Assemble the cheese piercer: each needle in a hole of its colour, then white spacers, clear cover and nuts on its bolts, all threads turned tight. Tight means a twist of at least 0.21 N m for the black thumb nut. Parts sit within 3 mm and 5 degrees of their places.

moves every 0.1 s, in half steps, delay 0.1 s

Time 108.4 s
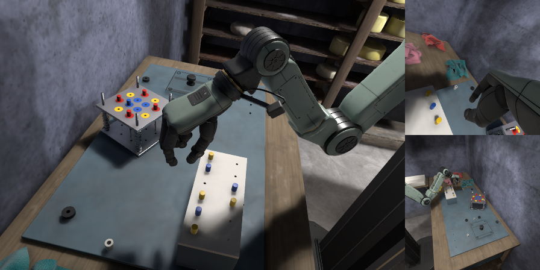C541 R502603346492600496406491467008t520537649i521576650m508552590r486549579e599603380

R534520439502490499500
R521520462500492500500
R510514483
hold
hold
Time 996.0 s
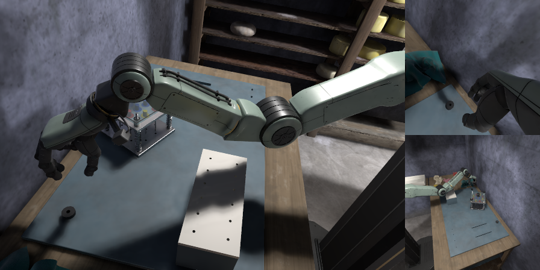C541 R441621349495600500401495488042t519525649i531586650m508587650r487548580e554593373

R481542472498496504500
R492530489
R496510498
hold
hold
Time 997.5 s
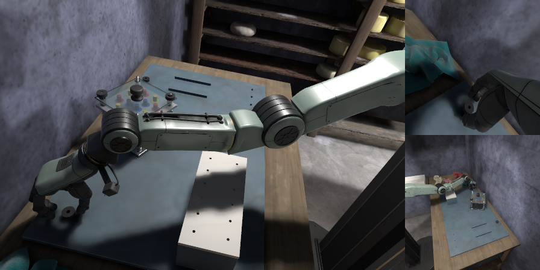C541 R436645342493600499401493486042t519525649i531586650m508587650r487548580e553591371

R500500500
hold
Rt500502500i500497500m500498500
Rt500505500i500494500m500495500
Ri500494500m500495500
Rt500505500i500494500m500495500
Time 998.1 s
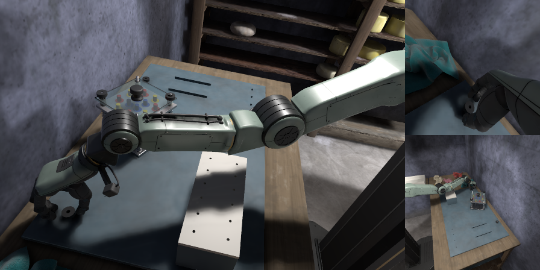C541 R436645342493600499401493486038t520527649i531583650m508585650r487548580e553591371

Rt500504500i500494500m500495500
Rt500504500i500494500m500495500
Rt500504500i500493500m500495500
Rt500499500i500498500m500495500
Rt500499500m500495500
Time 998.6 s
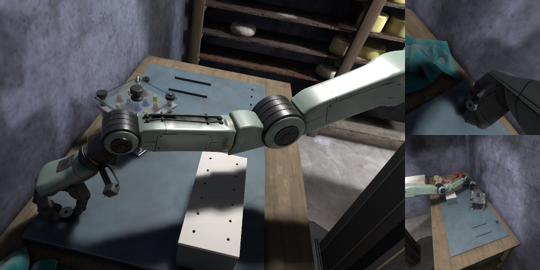C541 R436645342493600499401493486024t519533649i531575651m508577650r487548580e553591371

Ri499500499m500494500
Rt500505499i499496499m500499499
Rt501510498i499494498m500499498r500500498
R502498499t501511498r500500496
R500484500m500497499
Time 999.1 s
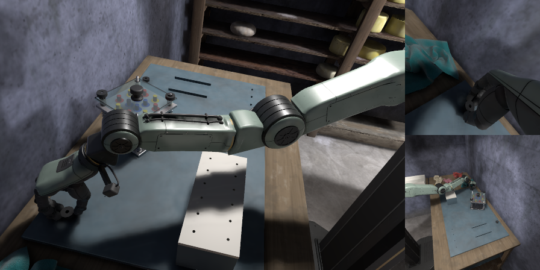C541 R436645342493600499401493486022t519532649i531573650m508573650r487548579e553591371

R501468502t501509498r500500496
R506450508500496500500i499494499r500500497
R510442517499492498500r500500497
R519436536499488498500r500501497
R530434550500484500500t501510498i499493498m500496498r500501497
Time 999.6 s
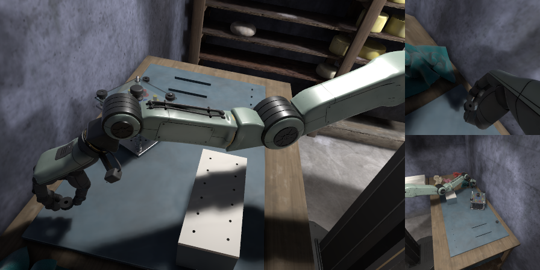C541 R437636343493600499402493483022t519533649i531573651m508574650r487548573e554592372

R537436562500482500500t502511498m500495498r500501497
R542440569500482497500r500501497
R545446576500482497500
R546450578500482497500m499496499r500502498
R547454580500482497500
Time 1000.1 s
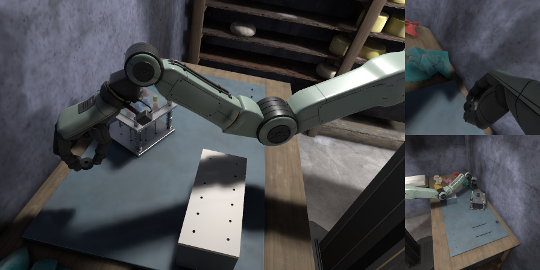C541 R448618360493600498406492467021t519533649i531573650m509573650r487550568e556600384

R549456581499480498500
R548460584499480498500
R549464586500480497500
R549472581500480497500
R545480576500480497500
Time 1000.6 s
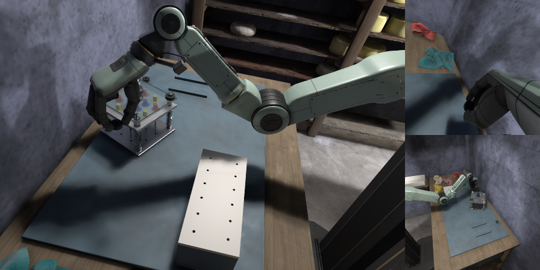C541 R461607383493600497413492451021t519533649i531573651m508573650r487552567e558603399

R533492558500482497500
R519504536499486498500
R510508517499490498500t501510498m500497499
Rt501508498i499494498m500498499
hold
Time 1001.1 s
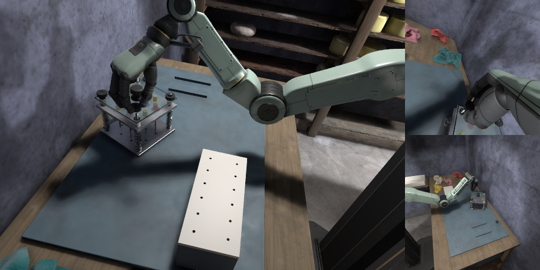C541 R469605396494600495422492438021t519533649i531573651m508573650r487552567e559603409

hold
R500504500r500500501
R503506500502500499500
R503508500
R500508500
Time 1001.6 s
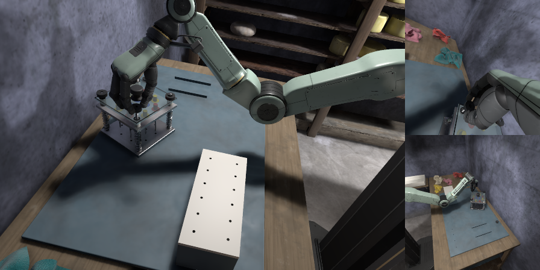C541 R469606397495600496422493438022t519532649i531573650m508573650r487552568e559603408

R500508500
R500506500
R500506500
R500506500
R500504500
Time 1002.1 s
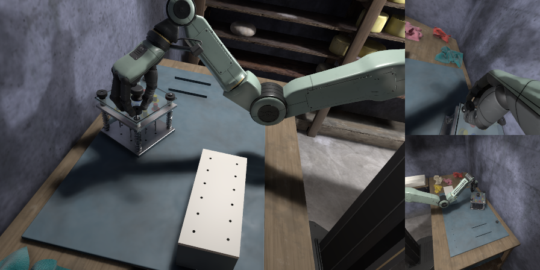C541 R469608396495600496422493438022t519532649i531573650m508573650r487552568e560604408

hold
hold
R500508500
R500514500
R500512500
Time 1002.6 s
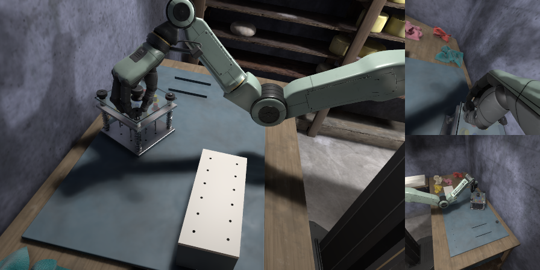C541 R469610396495600496422493438022t519532649i531573650m508573650r487552568e560605408

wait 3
Rt501504499i499497499m500499499
Rt499500500i500499500m500499500
Rt500499500i500501500m500501500
hold
Rt500499500i500501500m500501500
Rt500499500i500501500m500502500
Rt500496500i500505500m500505500
Rt501494500i500512499m500510500r500498505
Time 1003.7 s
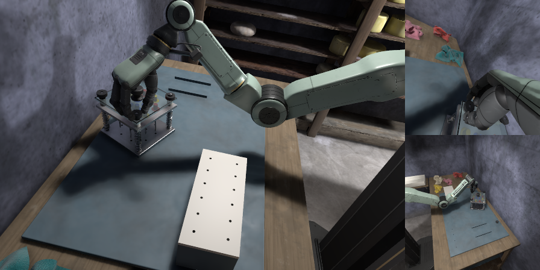C541 R469611396495600496422493438026t519530649i531575651m508576650r487552568e561606408

Rt501496500i499509499m500508500r500499506
Rt501499500r500499506
Rt500502500r500499506
Rr500498505
hold
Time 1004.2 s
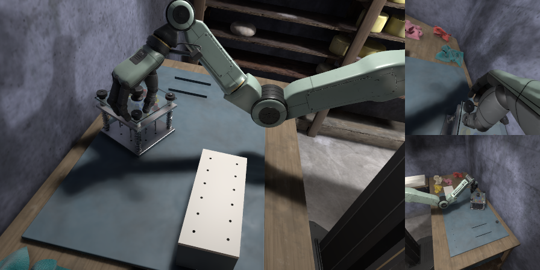C541 R469611396495600496422493438039t520527649i530585650m508585650r487549577e561606408

hold
Rr500500501
hold
R500490500
R500472500
R502462509500504500500
R500462523500512500500
